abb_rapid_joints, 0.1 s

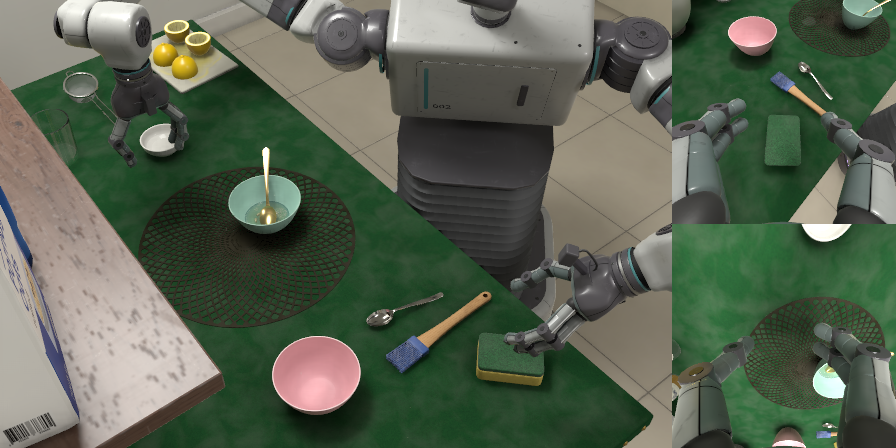R joints 70 122 -37 105 -66 95 41, 437 -552 141, 0 0 -100, -71 71 0, 66, tips 0 -42 146, 12 41 147, -12 41 147. L joints 100 38 -56 78 -68 80 -144, 708 64 134, -1 -76 -65, -100 2 0, 83, tips 0 51 146, 12 -49 147, -12 -49 146. Torso joints 41. Camera 1399 -52 1006, -68 -13 -72, -15 99 -4
T_ROB_R: MoveAbsJ [70.5,121.7,-36.6,105.2,-65.6,94.9,40.5], vmax, fine, tool0;
T_ROB_R: g_MoveTo 66.2;
T_ROB_R: Set_thumb [0.0,-42.4,145.6];
T_ROB_R: Set_index [11.5,40.9,147.0];
T_ROB_R: Set_middle [-11.5,40.9,146.8];
T_ROB_L: MoveAbsJ [99.5,37.8,-55.8,78.2,-68.0,80.4,-144.3], vmax, fine, tool0;
T_ROB_L: g_MoveTo 82.7;
T_ROB_L: Set_thumb [0.0,50.6,145.7];
T_ROB_L: Set_index [11.5,-49.4,146.5];
T_ROB_L: Set_middle [-11.5,-49.0,146.4];
Set_torso [40.7];

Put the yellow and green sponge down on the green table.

T_ROB_R: g_MoveTo 66.8;
T_ROB_R: Set_thumb [0.0,-42.7,145.6];
T_ROB_R: Set_index [11.5,40.8,147.0];
T_ROB_R: Set_middle [-11.5,41.1,147.4];
T_ROB_L: MoveAbsJ [99.6,37.8,-55.7,78.2,-67.9,80.6,-144.2], vmax, fine, tool0;
T_ROB_L: g_MoveTo 82.9;
T_ROB_L: Set_thumb [0.0,51.0,145.2];
T_ROB_L: Set_index [11.5,-49.4,146.1];
T_ROB_L: Set_middle [-11.5,-49.1,146.3];
